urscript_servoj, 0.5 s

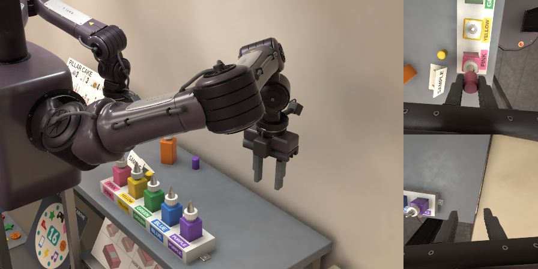R joints 133 56 -131 105 -81 21 119, 466 -321 247, 0 0 -100, 23 -97 0, 42. L joints 118 45 -119 126 -72 10 -104, 384 169 174, 0 0 -100, -100 4 0, 23. Torso joints 806. Base. Camera -328 -1072 920, 56 69 -46, 78 -63 0
servoj([2.3232, 0.9705, -2.2788, 1.8257, -1.4177, 0.3683, 2.0723]) # right
rq_move(157) # right
servoj([2.0582, 0.7816, -2.0793, 2.1999, -1.2487, 0.1821, -1.8230]) # left
rq_move(202) # left
set_torso([0.806])
set_base([0.000, 0.000, 0.0000])

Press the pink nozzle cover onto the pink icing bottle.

servoj([2.0041, 0.7716, -2.1042, 2.1840, -1.2154, 0.1218, -1.8314]) # left
rq_move(221) # left
set_base([0.000, 0.000, -0.0004])
